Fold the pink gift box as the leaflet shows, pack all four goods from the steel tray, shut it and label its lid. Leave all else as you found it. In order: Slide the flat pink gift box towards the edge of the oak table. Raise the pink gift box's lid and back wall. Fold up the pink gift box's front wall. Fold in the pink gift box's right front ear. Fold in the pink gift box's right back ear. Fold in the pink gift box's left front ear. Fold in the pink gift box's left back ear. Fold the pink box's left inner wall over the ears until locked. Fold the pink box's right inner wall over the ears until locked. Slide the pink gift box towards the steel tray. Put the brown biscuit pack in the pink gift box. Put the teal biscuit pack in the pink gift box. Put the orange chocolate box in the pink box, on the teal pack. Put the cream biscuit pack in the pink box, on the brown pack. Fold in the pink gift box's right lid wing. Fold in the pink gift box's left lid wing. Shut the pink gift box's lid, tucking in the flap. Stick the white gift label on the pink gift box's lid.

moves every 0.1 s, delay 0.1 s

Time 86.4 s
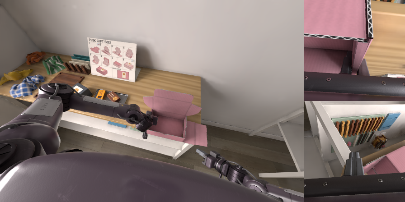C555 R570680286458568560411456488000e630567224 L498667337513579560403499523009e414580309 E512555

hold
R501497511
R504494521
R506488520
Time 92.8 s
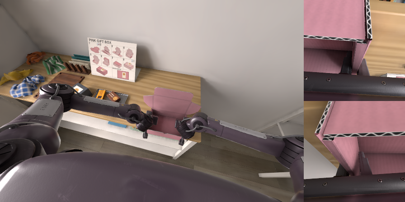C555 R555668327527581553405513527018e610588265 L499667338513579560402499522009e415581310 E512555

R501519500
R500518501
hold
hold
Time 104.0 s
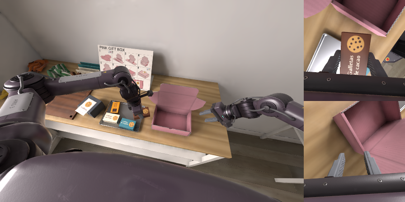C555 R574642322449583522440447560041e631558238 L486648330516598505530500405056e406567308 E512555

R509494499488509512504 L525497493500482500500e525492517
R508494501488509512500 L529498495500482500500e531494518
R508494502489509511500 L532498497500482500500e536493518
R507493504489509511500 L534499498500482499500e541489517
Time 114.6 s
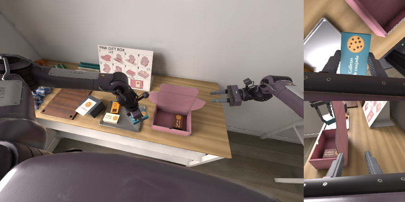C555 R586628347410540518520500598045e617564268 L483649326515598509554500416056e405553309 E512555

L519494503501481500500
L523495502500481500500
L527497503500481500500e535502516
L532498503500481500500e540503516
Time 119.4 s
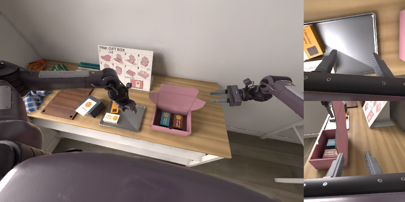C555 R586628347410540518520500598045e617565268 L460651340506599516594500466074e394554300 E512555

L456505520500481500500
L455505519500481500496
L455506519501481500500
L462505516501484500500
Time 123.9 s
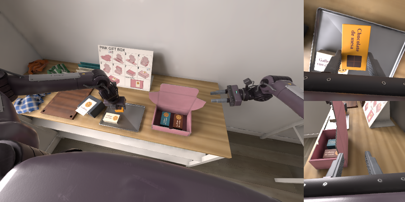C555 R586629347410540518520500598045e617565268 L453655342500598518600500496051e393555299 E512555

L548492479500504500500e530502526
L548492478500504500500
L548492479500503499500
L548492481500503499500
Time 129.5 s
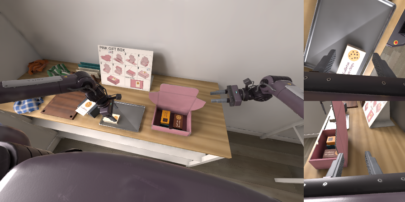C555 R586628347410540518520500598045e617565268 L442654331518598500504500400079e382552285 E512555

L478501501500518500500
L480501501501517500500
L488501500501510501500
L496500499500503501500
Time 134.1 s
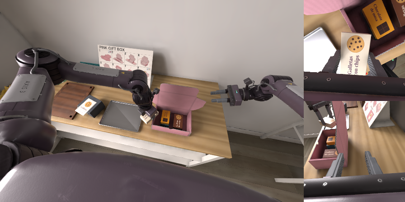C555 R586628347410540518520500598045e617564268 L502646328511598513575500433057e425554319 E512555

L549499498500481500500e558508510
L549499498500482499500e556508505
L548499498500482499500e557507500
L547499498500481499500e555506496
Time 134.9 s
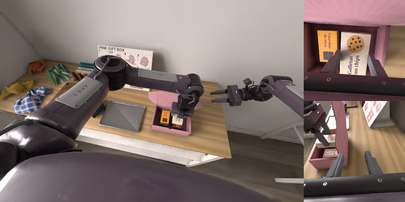C555 R585628347410540518520500598045e616565268 L542651327503598517598501480057e469562317 E512555

L500531500500500499500
L497524500
L497513499
hold
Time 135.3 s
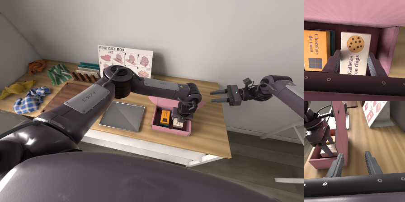C555 R585628347410540518520500598045e616565268 L542662327504598517598500480057e471568316 E512555

L499501498
hold
L499499499
hold
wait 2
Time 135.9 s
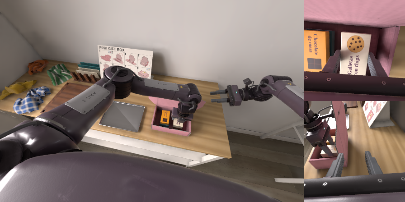C555 R585628347410540518520500598045e616565268 L542662328503598517598500480057e471568316 E512555

hold
hold
hold
hold
L499499499500500500518
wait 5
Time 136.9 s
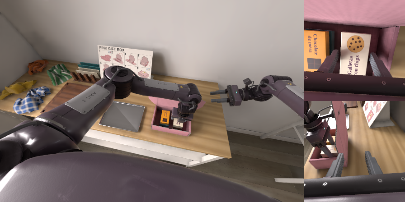C555 R585628347410540518520500598045e616565268 L542662328503598517598500480075e471568316 E512555

hold
L498486499
L497467499500500500497
L492463500502503498500
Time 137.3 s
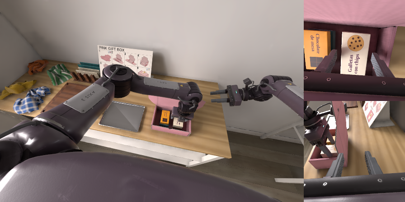C555 R585628347410540518520500598045e616565268 L542655327503598517598500480075e469565317 E512555

L485473501504508495500
L479482502504511493500
L475488503505514491500
L473491503506515490494e447492505
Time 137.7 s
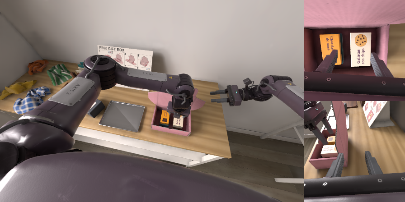C555 R585628347410540518520500598045e616565268 L534646329516596522593492464072e452561321 E512555

L473491503506514491490e447492501
L474491502506514491500
L475491502505515491497
L474491502505515491500
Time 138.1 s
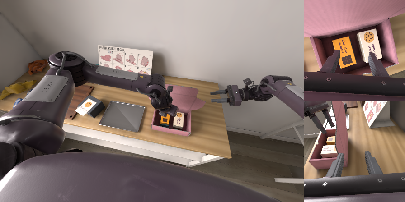C555 R585628347410540518520500598045e616565268 L523642330535590525581485443059e427558319 E512555

L474490502506514490497
L473491501506514490500
L473491501506515491497
L474490501506515491500
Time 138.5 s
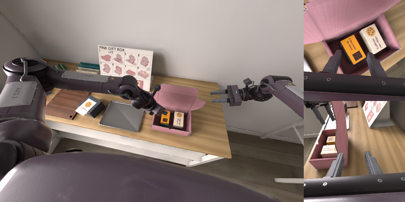C555 R586628347410540518520500598045e617565268 L512638331552582523564480426053e404558308 E512555

L474491501506515491496e462496470
L474491501506515491500e466494470
L474490501506515490497
L475490502506514490500
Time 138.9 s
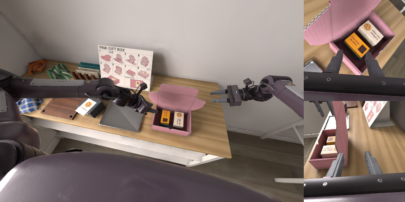C555 R586628347410540518520500598045e617565268 L501634332568572517542480412046e388556294 E512555

L476491504506514491500
L480492509506515491500
L485492514506515491497
L490492520506514491500
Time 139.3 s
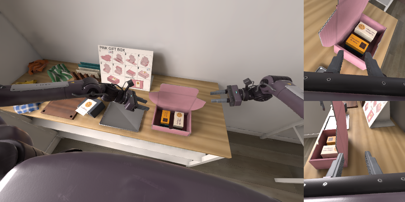C555 R586628348410540518520500598045e617565269 L492630336580560506519485403043e384555287 E512555

L494492524506514491500
L496492526505515491500
L495491527506515491500
L495491526506514491500
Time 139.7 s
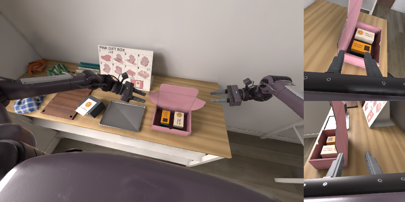C555 R586628347410540518520500598045e617565268 L490627347587549492495493400043e388556294 E512555

L495492526506514491497
L497494518504510493500
L499497507502504497500
hold
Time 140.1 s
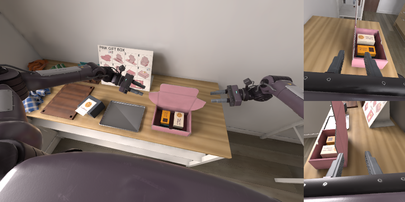C555 R586629347410540518520500598045e617565267 L488625355590541482480500402040e395557300 E512555

L499498498500500500500
hold
hold
hold
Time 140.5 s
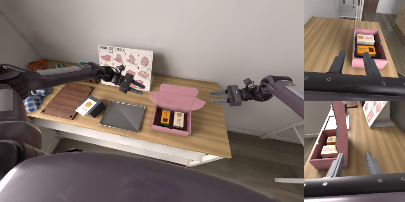C555 R586628347410540518520500598045e617565268 L488625356590541482480500402040e395557301 E512555

hold
hold
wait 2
L516500495e508500507
L533500492500500500496
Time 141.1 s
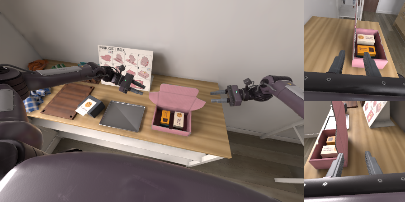C555 R586628347410540518520500598045e617564268 L489625356590541482481500402040e396557301 E512555

L540499490
L539499491500499500494
L538499491
L537499490
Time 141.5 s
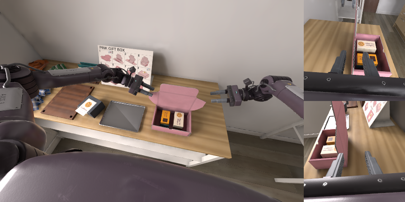C555 R586629347410540518520500598045e616565268 L506625352590541482481500402034e401560306 E512555

L537499490
L535499491e520504512
L521499495
L506499498
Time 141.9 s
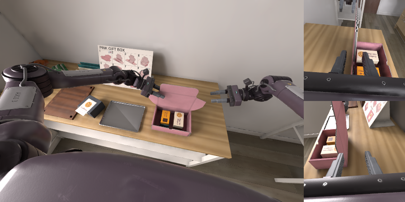C555 R586629347410540518520500598045e617565268 L522625349590541482480500402034e408562310 E512555

hold
L497499499500500500466
L498499499
hold
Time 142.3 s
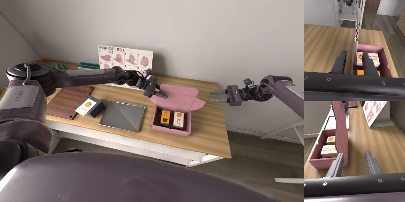C555 R586628347410540518520500598045e617565268 L522625349590541482481500402034e408561310 E512555

hold
hold
hold
hold
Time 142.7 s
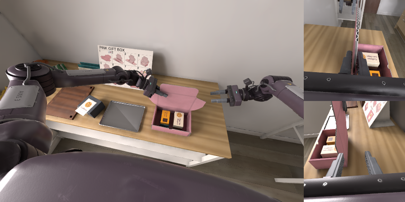C555 R586629347410540518520500598045e616565268 L522625349589541482481500402003e408561310 E512555

hold
R496499499
R482499501
R467500502500499500500
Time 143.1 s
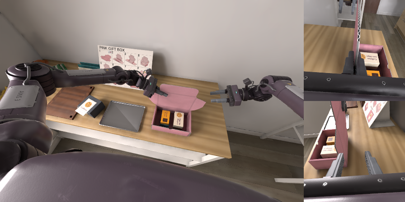C555 R583629348410540518520500598045e617566267 L522625349589541482480500402003e408561310 E512555

R469499495
R477498486
R483499479
R484499476
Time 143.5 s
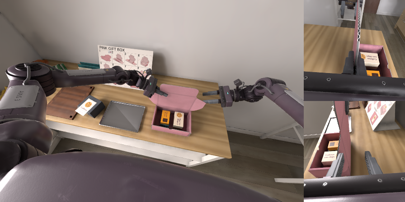C555 R572629343410541518519500598045e621571258 L522625348589541481480500402003e408561310 E512555

R479499480500500500500
R474499486
R470499494
R469499500500500500486
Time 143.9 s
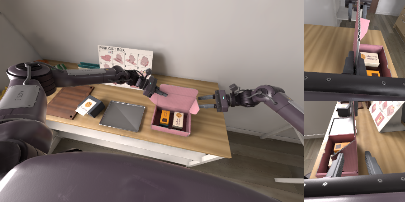C555 R563629338410541518519500598045e623575251 L522625349589541481479499402003e408561311 E512555

R470499504
R472499508500500501466
R476499510
R481499509
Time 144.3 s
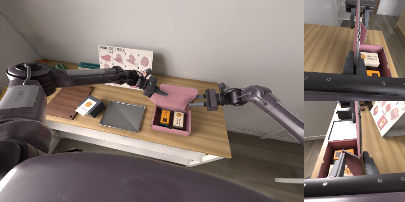C555 R551629341410540517519500598022e621578254 L522625349589541482481499402003e408561310 E512555

R488499505
hold
hold
R500499498500500500494
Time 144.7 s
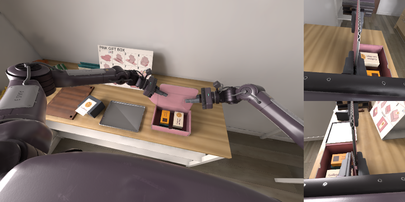C555 R548629342410540518519500598011e620579255 L522625349589541482480500402003e408561310 E512555

R500499498500500500494
R500499499500500500494
hold
R499499499500501500495
R499499499500501500495
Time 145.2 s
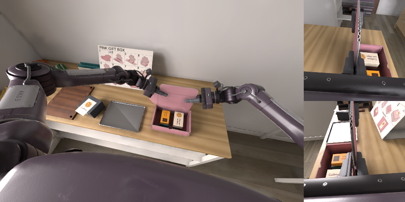C555 R548629342410540517519500598009e619579255 L522625349589541481480500402003e408561310 E512555

R499499499500501500495
hold
hold
hold
hold
L500499499501499500523
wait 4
L499500499500499500500
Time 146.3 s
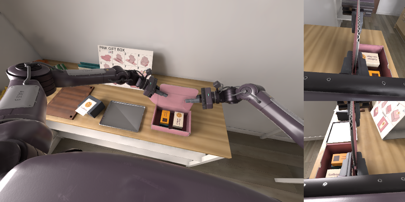C555 R548629342410540517519500598009e619579255 L522625349589541482480500402023e408561310 E512555

hold
hold
L487499501500500500504
L467499506
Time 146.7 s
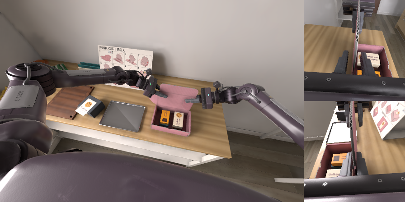C555 R548629342410540517519500598009e619579255 L522625349589541482481500402029e407561310 E512555

L452499510500500500503
L448500511
L449499511500501499503
L450499511
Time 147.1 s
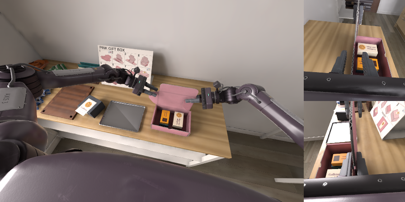C555 R548628342410540517519500598009e620579255 L502625353590541482481500402036e398559304 E512555

L464501513500501500505
L487504518
L505506522500501500504
L510508523
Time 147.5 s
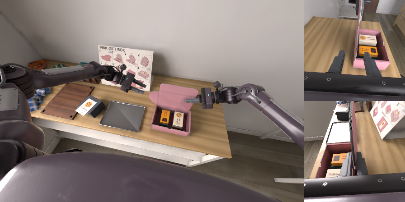C555 R548628342410540517519500598009e620579255 L490626361590540481480500402044e401559306 E512555

L515506515
L524502500
L525499487e506500503
L516499480
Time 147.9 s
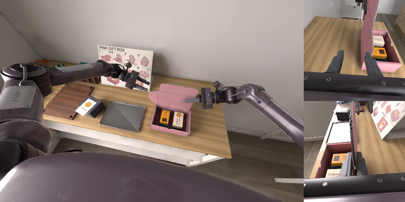C555 R548628342410540517519501598009e619579255 L498628365589540481479500402045e406561309 E512555

L506498477
L502499475
L505499474500500500500
L511499475
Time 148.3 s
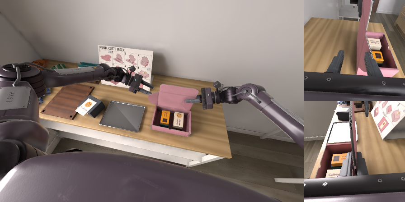C555 R549628342410540516518500598009e620579255 L501628356589541482480500402044e401560306 E512555

L517500479
L522500484
L524500489500500500490
L525500493
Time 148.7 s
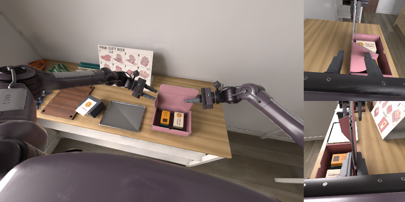C555 R548628342410540517518500598009e619579255 L509628348589541481480500402045e402561306 E512555

L524500497500500500466
L520501501
L513501503
L507501499
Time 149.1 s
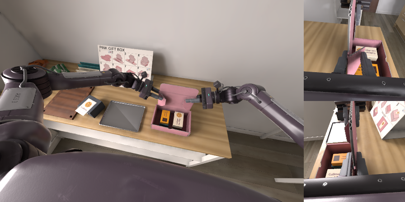C555 R549628342410540517519500598009e619579255 L518629349589541481480500402013e407563309 E512555

hold
hold
L500500498500500500494
L500500498500500500494
L499499498500500500495
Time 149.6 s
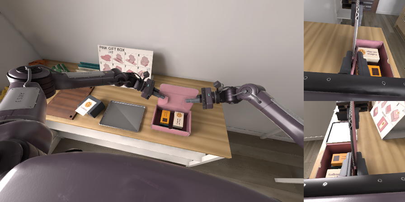C555 R549628342410540517519500598009e619579255 L519629349589541481479500402011e407563309 E512555

hold
hold
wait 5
R499499500500501500529
hold
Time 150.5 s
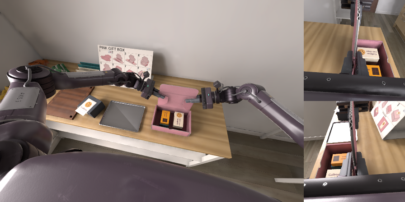C555 R548628342410540517518500598009e619579255 L519629348589541481479500402007e407563309 E512555

hold
R499499499
hold
hold
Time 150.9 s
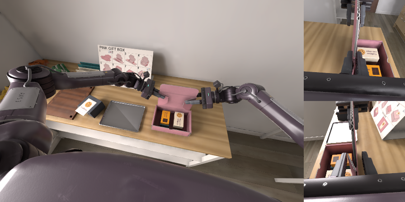C555 R548628342410540517519500598038e619579255 L519629348589541481479500402007e407563309 E512555

R510499494501501500507
R529498485
R543497480
R548495482500500500500
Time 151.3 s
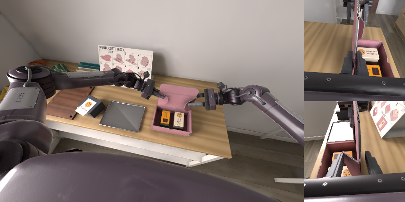C555 R557628338410540518520500598045e623576249 L519629348589541481479500402007e407563309 E512555

R542491490499500497500
R528486501498500493500
R513481511498500489503
R501478518497499485500
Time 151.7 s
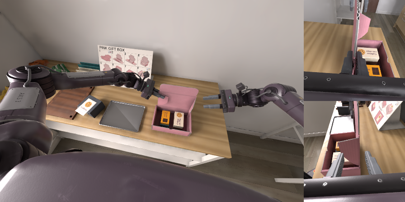C555 R573624337413547518520500598045e625569250 L519629348589541481479500402007e407563310 E512555

R495475522496499483504
R494474523496500482500e490472533
R491476521496500482503e487466531
R486478519497500483500e485467532
